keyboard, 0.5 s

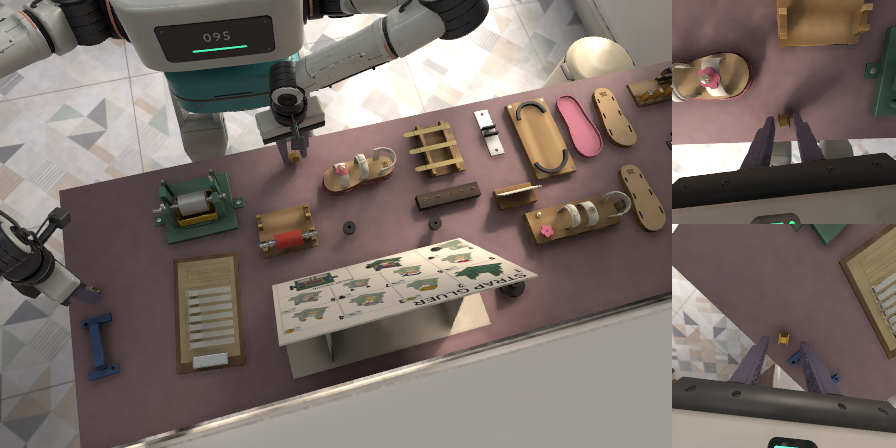R -453 935 193, 0 100 -1, 81 -1 -59, 52. L -57 968 509, 0 100 0, -93 0 -36, 32. Base. Camera 999, 4 94 33, 100 -4 0

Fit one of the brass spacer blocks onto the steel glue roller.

R> x20 L> f3 x19
